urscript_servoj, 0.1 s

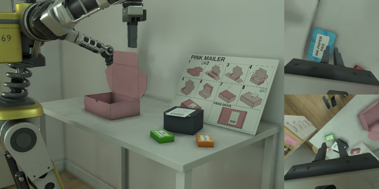R joints 136 69 -110 128 -63 98 -104, 306 -260 1127, 0 0 -100, 30 95 0, 34. L joints 85 46 -116 51 -54 47 -83, 599 377 864, 32 -26 -91, -92 -30 -24, 14. Torso joints 445. Base. Camera -233 -1221 1172, 51 84 -19, 86 -52 0
servoj([2.3703, 1.1992, -1.9173, 2.2377, -1.1049, 1.7182, -1.8147]) # right
rq_move(176) # right
servoj([1.4888, 0.7973, -2.0325, 0.8962, -0.9369, 0.8185, -1.4465]) # left
rq_move(222) # left
set_torso([0.445])
set_base([0.000, 0.000, 0.0000])

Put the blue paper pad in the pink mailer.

servoj([1.4341, 0.7612, -2.0052, 0.8185, -0.9081, 0.8026, -1.4711]) # left
set_base([0.000, 0.000, 0.0001])
